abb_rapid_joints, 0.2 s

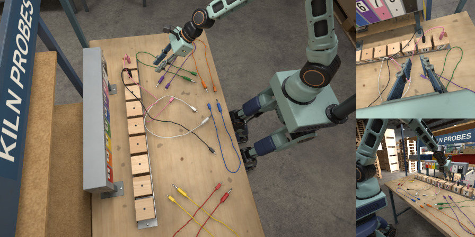R joints 49 30 26 108 36 15 -68, 615 -208 197, 62 5 -78, 8 -100 0, 30. Torso joints 383. Base. Camera 664 420 1008, -10 -40 -91, -99 16 4
MoveAbsJ [49.0,29.9,25.5,107.8,36.2,14.7,-67.7], vmax, fine, tool0;
g_MoveTo 30.3;
Set_torso [383.1];
Set_base [0.0,0.0,0.0];

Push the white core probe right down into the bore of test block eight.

MoveAbsJ [32.1,25.9,11.1,104.2,18.1,29.2,-46.3], vmax, fine, tool0;
Set_base [0.1,-0.1,0.0];
